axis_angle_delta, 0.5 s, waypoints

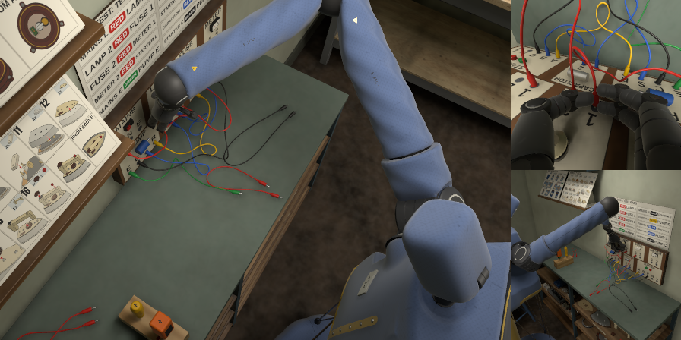R 848 -374 254, 31 -34 -89, 9 94 -32, 3, tips 0 -14 158, 15 10 160, -15 13 160. Base. Camera 354 366 1489, 12 -47 -87, -92 -37 7

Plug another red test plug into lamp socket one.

position: 0.4 0.3 0.3; rotation: 0.55 -0.31 0.78 0.2; gripper: 0.0; thumb: 0.0 0.5 -0.2; index: 0.0 -0.6 -0.3; middle: 0.0 -0.3 -0.1
base: 0.0 0.0 0.0
